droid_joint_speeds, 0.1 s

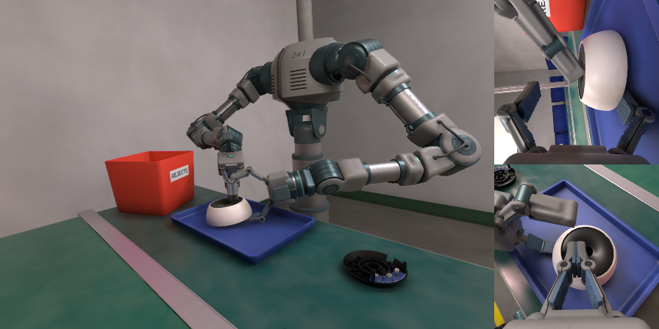R joints 55 20 -84 108 -159 45 39, 442 144 67, 44 70 -56, 85 -53 0, 0. L joints -9 42 -18 118 -111 13 -127, 449 172 62, 76 -62 -20, -14 14 -98, 96. Torso joints 322. Camera 768 681 264, -56 -80 -19, -81 58 -6

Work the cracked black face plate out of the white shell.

[0.03, -0.01, 0.00, -0.05, 0.05, -0.04, -0.03, 1.00, 0.00, 0.00, 0.00, 0.00, 0.00, 0.00, 0.00, 0.01, 0.000]
